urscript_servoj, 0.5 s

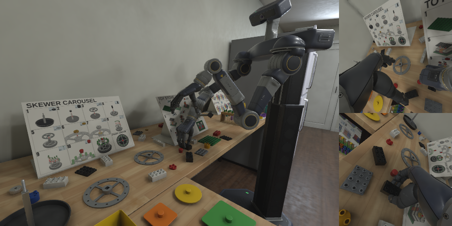R joints -3 53 -80 62 35 -47 30, 509 146 21, 1 0 -100, 74 68 1, 26, tips 15 27 124, 24 67 125, 6 68 125, -10 40 61, -21 40 55. L joints 4 34 -2 105 2 -102 -1, 531 210 222, 0 0 -100, -100 0 0, 96, tips 15 12 123, 21 -106 124, 4 -106 125, -13 -107 122, -28 -104 102. Torso joints 630. Base. Camera 634 961 373, -4 -98 -21, -100 3 2
servoj([-0.0457, 0.9240, -1.4020, 1.0798, 0.6032, -0.8117, 0.5314]) # right
rq_move(187) # right
set_thumb([0.015, 0.027, 0.124]) # right
set_index([0.024, 0.067, 0.125]) # right
set_middle([0.006, 0.068, 0.125]) # right
set_ring([-0.010, 0.040, 0.061]) # right
set_little([-0.021, 0.040, 0.055]) # right
servoj([0.0633, 0.5984, -0.0268, 1.8258, 0.0371, -1.7775, -0.0163]) # left
rq_move(0) # left
set_thumb([0.015, 0.012, 0.123]) # left
set_index([0.021, -0.106, 0.124]) # left
set_middle([0.004, -0.106, 0.125]) # left
set_ring([-0.013, -0.107, 0.122]) # left
set_little([-0.028, -0.104, 0.102]) # left
set_torso([0.630])
set_base([0.000, 0.000, 0.0000])

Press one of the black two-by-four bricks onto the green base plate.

servoj([-0.0139, 0.9548, -1.4192, 1.1528, 0.6184, -0.8642, 0.5537]) # right
rq_move(226) # right
set_thumb([0.019, 0.059, 0.111]) # right
set_index([0.022, 0.052, 0.121]) # right
set_middle([0.006, 0.053, 0.119]) # right
set_ring([-0.010, 0.041, 0.057]) # right
set_little([-0.021, 0.041, 0.052]) # right
servoj([0.0631, 0.5992, -0.0269, 1.8265, 0.0369, -1.7788, -0.0161]) # left
